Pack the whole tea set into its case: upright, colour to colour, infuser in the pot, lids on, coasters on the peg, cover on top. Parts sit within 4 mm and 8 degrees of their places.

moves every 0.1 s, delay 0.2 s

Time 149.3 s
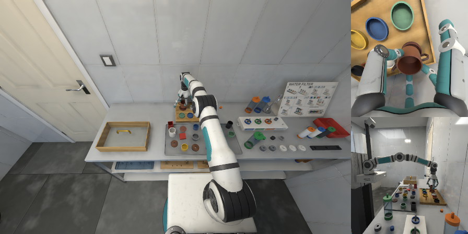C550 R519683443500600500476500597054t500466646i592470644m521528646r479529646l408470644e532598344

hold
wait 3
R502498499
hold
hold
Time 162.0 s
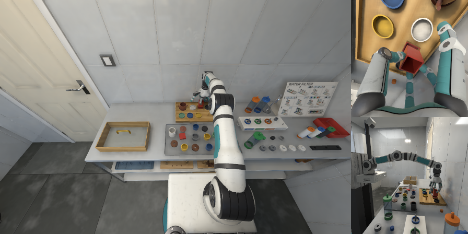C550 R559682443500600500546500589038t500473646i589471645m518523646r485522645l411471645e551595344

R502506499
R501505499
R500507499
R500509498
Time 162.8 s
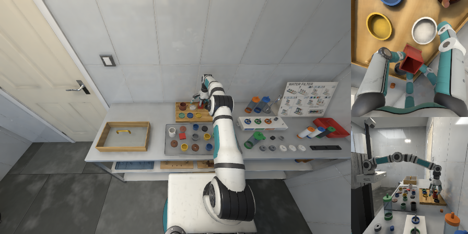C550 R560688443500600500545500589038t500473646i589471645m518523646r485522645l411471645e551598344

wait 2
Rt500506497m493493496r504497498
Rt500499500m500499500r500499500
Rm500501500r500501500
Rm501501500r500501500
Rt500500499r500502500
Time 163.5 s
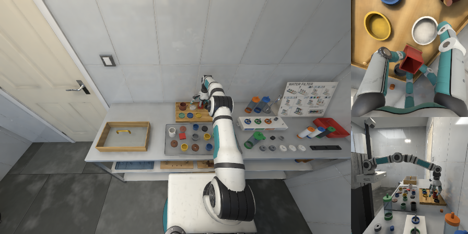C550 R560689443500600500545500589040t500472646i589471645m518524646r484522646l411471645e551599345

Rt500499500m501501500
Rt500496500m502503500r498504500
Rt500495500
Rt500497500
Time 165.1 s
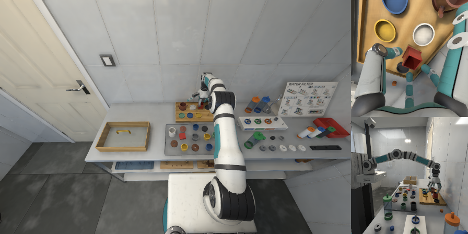C550 R556682439500600500544500590062t500461647i612464630m523532647r477531647l388464629e550591342

R467496463499496500500
R466497461499496500500
R466498461500496500500
R466498461500496501500
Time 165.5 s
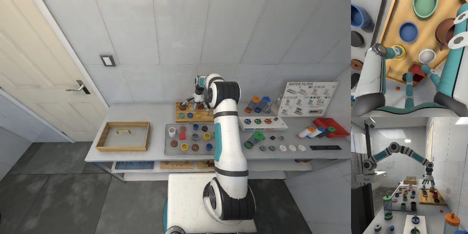C550 R543681425501600500539500592062t500461647i613464629m523532647r477532647l388464629e544573335

R466499461499496501500
R466499461499496500500
R465499461500495500500
R465499461500495500500
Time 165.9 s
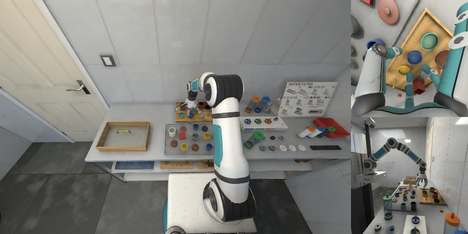C550 R527680409500600500533500594062t500461647i613464629m523532647r477532647l388464629e537561326

R466500461499496501500
R467500461499496501500
R466500461500496500500
R467501462500496500500
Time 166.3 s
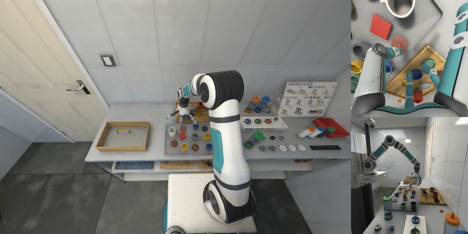C550 R511681392500600500527500596062t500461647i613464629m523532647r477532647l388464629e531553317

R469502464499496501500
R475502471499497501500
R484502480500498500500
R491502489
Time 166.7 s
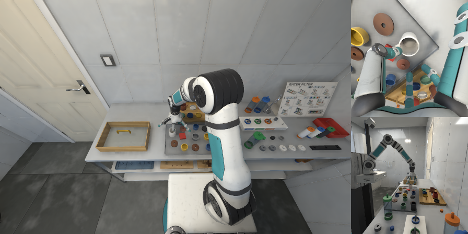C550 R497682377500600500521500598062t500461647i613464629m523532647r477532647l388464629e525548309

R496502494
R499501497499499501500
hold
R501499499500500500500
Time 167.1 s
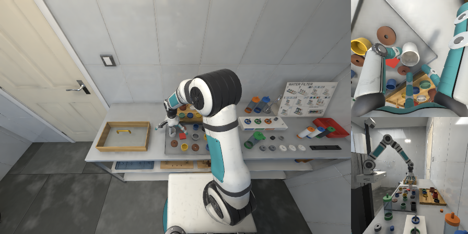C550 R493683373501600500519500598062t500461647i613464629m523532647r477532647l388464629e522548307

hold
hold
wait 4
R500504499
R500509500
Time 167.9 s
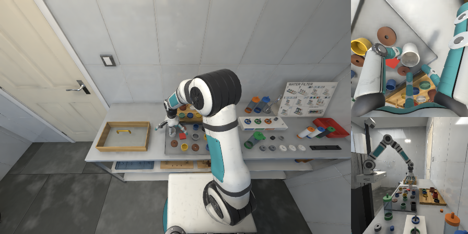C550 R493683373500600500519500598062t500461647i613464629m523532647r477532647l388464629e522548307

R500512500
R501512500
R501511499
R501507499
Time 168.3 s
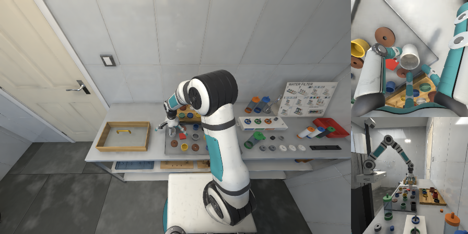C550 R493687373500600500519500598062t500461647i613464629m523532647r477532647l388464629e521550309

hold
hold
Rt500502500m499498500r501498500
Rt500506500m497495500r503496500
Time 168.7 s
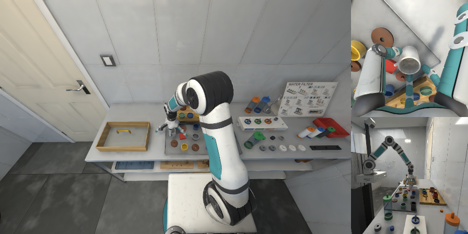C550 R493690373500600500519500598062t500461647i613464629m523532647r477532647l388464629e520551311

Rt500509500m495493500
Rt500505500m497496500r503496500
Rt500505500m497496500r503496500
Rt500501500m497496500r503496500
Rt500504499i500500501m498497499r502497499
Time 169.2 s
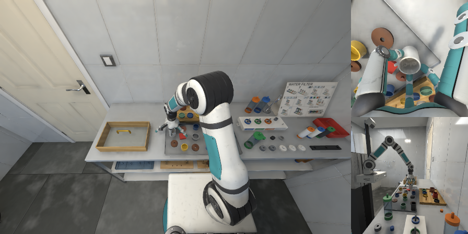C550 R493690373500600500519500598050t500468647i613464629m520527647r480528647l388464629e520551311

Rt500510496i497501503m495493497r505493497l504501503
Rt500516493i494502505m492490494r508490494l506502505
hold
R501499499i494502505m492489495r508489495l506502505
Rt500516493i494502505m492489495l506502505
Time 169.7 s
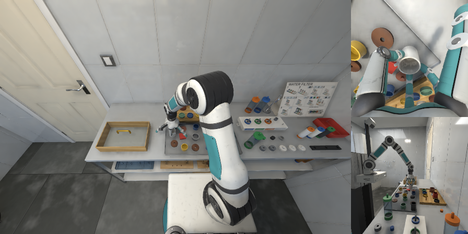C550 R493690373500600500519500598046t500469646i609465632m518525646r481526647l391465633e520551311

R502498500t500517492i494502505m492488494r509488494l506502504
R506492507500497500500i494502504l506502504
R512485515500494500500i493502504l507502504
R519484527500491501500i493502504m491488494r509487494l507502504
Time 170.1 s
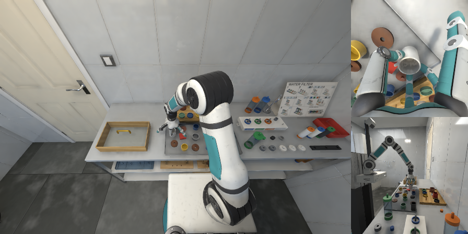C550 R493690373501600500518500598046t500470646i603467637m518525646r481526646l398467638e520551311

R525486537500488501500i493502504l507502504
R530489542500486500500i494502503l506502503
R531491544501485499500i494502503l505501503
R531493544501484500500i495501503l504501502
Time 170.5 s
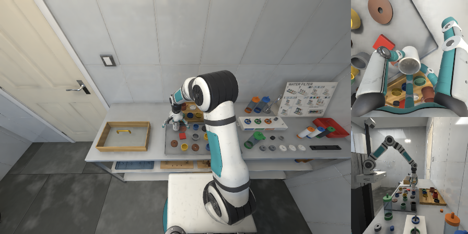C550 R502684386500600499503501600046t500470646i595469642m518525646r481526646l406469642e525552314

R531494544500484500500
R531495544500485500500
R531496545501485500500
R531497545501485500500
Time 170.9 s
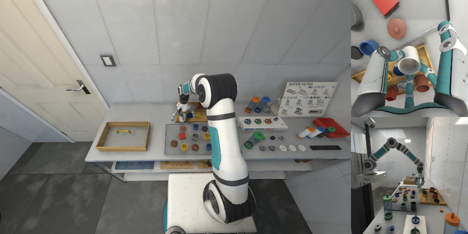C550 R515681406500600499479501598046t500470646i590471645m518525646r481526646l410471644e531559323

R531498544501485500500
R531499544501485500500
R530499542501485499500
R526499538501487499500
